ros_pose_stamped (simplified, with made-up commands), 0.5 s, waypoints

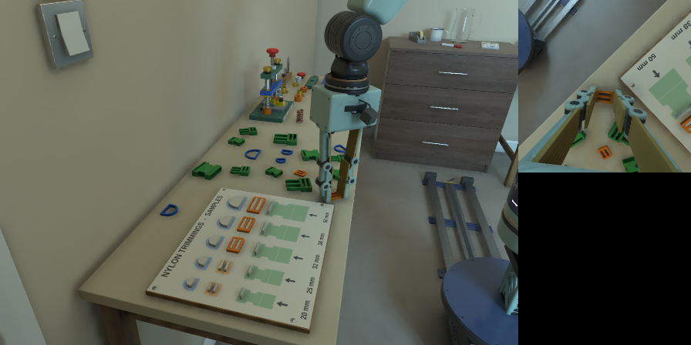R 649 369 26, 0 0 -100, 78 62 0, 33. Camera 605 1148 484, 24 -84 -48, -96 -28 1
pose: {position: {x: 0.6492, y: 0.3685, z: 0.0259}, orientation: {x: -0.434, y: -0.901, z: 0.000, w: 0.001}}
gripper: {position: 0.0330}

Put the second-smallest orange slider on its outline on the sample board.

pose: {position: {x: 0.6623, y: 0.3937, z: 0.0678}, orientation: {x: -0.433, y: -0.901, z: -0.002, w: 0.000}}
gripper: {position: 0.0275}
